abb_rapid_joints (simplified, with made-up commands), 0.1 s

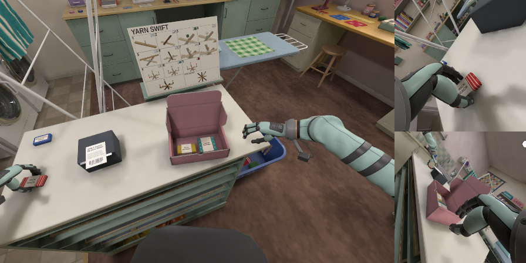R joints 29 60 -32 106 125 -49 -43, 451 -159 99, 15 45 -88, 28 84 47, 24, tips 13 21 104, 18 57 105, 4 58 105. L joints -40 68 22 101 87 -36 4, 288 593 14, 7 1 -100, -99 -14 -7, 44, tips 13 -11 104, 18 -70 106, 3 -65 106. Torso joints 289. Base. Camera 111 5 552, 62 4 -78, 6 -100 0
T_ROB_R: MoveAbsJ [29.4,59.8,-32.2,106.0,124.5,-49.0,-42.5], v10, fine, tool0;
T_ROB_R: g_MoveTo 23.7;
T_ROB_R: Set_thumb [12.9,21.4,103.9];
T_ROB_R: Set_index [17.7,57.2,105.1];
T_ROB_R: Set_middle [3.8,58.3,104.9];
T_ROB_L: MoveAbsJ [-40.1,67.7,22.4,100.5,86.6,-36.1,4.2], v10, fine, tool0;
T_ROB_L: g_MoveTo 43.8;
T_ROB_L: Set_thumb [13.0,-10.9,104.5];
T_ROB_L: Set_index [17.7,-69.9,105.7];
T_ROB_L: Set_middle [3.2,-64.7,105.7];
Set_torso [289.1];
Set_base [0.0,0.0,0.0];

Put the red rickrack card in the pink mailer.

T_ROB_R: g_MoveTo 24.0;
T_ROB_R: Set_thumb [13.0,21.1,103.9];
T_ROB_R: Set_index [17.7,58.1,105.1];
T_ROB_R: Set_middle [3.8,58.2,104.9];
T_ROB_L: MoveAbsJ [-40.1,67.6,22.5,100.5,86.6,-36.0,4.1], v10, fine, tool0;
T_ROB_L: g_MoveTo 35.8;
T_ROB_L: Set_thumb [13.0,-14.9,104.5];
T_ROB_L: Set_index [17.7,-65.8,105.7];
T_ROB_L: Set_middle [3.2,-58.8,105.7];
Set_base [0.0,-0.2,0.0];
